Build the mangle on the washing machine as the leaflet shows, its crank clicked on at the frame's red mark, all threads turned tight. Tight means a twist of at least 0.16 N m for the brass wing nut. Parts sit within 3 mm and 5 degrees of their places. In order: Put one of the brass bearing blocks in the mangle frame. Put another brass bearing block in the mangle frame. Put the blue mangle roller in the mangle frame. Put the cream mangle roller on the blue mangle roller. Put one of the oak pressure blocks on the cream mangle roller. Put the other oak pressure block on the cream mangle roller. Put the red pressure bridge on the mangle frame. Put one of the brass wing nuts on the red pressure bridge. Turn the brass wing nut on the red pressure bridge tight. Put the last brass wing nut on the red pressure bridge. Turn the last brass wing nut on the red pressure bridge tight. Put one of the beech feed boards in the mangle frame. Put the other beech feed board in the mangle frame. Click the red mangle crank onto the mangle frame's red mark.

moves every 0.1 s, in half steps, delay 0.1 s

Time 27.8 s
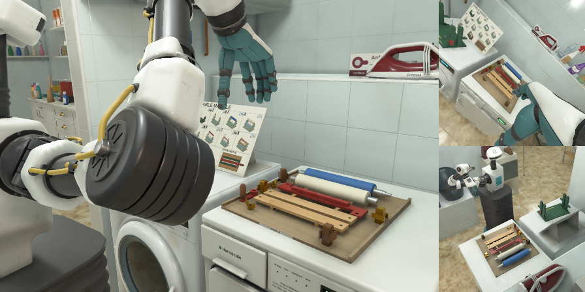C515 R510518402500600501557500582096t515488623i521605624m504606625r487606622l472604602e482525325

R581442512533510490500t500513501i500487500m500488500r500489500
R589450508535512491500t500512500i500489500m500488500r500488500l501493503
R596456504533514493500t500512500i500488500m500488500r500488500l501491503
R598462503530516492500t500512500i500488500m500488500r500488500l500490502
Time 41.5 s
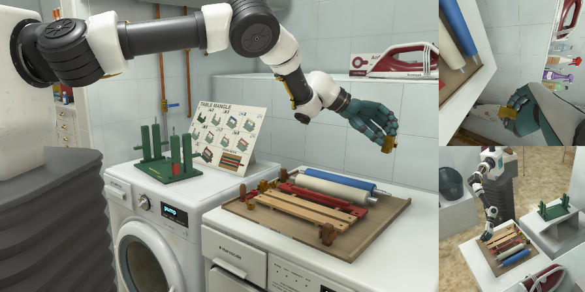C515 R607553454549565441577500564023t515528624i522567626m504565625r488559621l472562610e514483414

R495494498497500499500
hold
hold
hold
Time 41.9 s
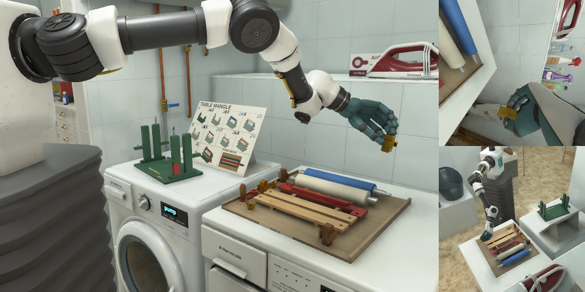C515 R607553454549564441577500564023t515528624i522567626m504565625r488559621l472562610e513481415

R490492484497498503500
R486496471496496506500
R481500469494494508500
R478502474494494508500
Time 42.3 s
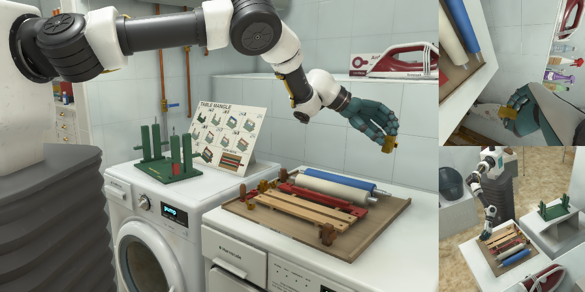C515 R605553451548564440576503565023t515528624i522567626m504565625r488559621l472562610e514482410

R475506483494492508500
R471508491494490508500
R470506498496490508500
R469506502496490508500
